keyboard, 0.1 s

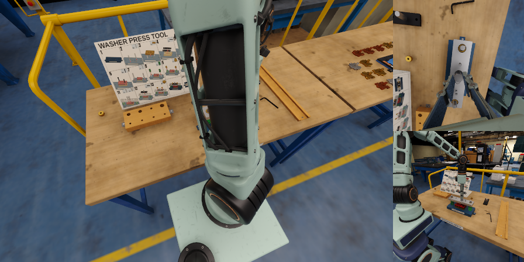R 153 470 463, 0 100 0, 68 0 -74, 25. Base. Camera 626, 0 85 53, 100 0 0

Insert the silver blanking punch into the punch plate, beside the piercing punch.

> f2 x8
